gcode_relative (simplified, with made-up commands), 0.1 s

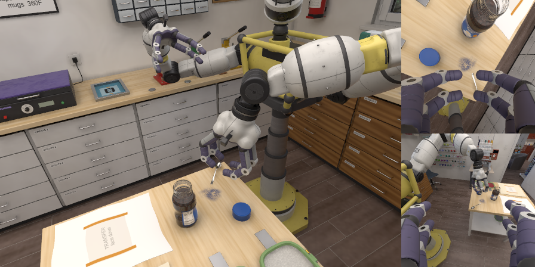R 581 -107 395, -8 88 -47, 99 12 5, 202, tips 29 -117 235, 29 116 235, -29 116 235, -29 -116 235. L 666 383 122, 23 -20 -95, 46 -84 29, 32, tips 29 31 212, 29 -27 210, -29 -27 210, -29 27 210. Camera 1046 999 729, -37 -76 -53, -88 47 -6

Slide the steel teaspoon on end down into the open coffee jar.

T1 G91 G1 X0.0 Y-0.1 Z0.0
T2 G91 G1 X5.3 Y-8.9 Z-11.7 A1.8 B2.9 C2.8 S24.7
T2 M100 (thumb) 0.0 0.3 1.7
T2 M100 (index) 0.0 -5.7 2.9
T2 M100 (middle) 0.0 -5.7 2.9
T2 M100 (ring) 0.0 5.7 2.9
